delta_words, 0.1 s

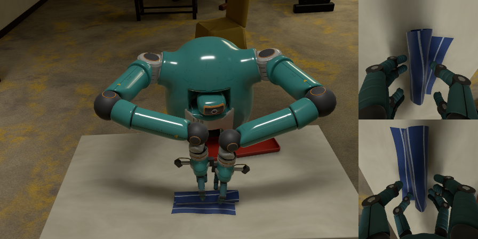R 28 852 829, 5 100 1, 3 -1 100, 63, tips 0 -41 145, 12 39 146, -12 40 146. L 89 886 831, -13 99 0, -4 0 -100, 46, tips 0 32 145, 12 -31 147, -12 -31 147. Base. Camera 1721, -3 56 83, 100 6 0

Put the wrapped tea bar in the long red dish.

R down 15 near 1 tipaway 0 open 1t500499500i500500500m500500500 L right 2 up 17 near 1 tipaway 0 open 1t500500500i500499500m500500500 B500500500
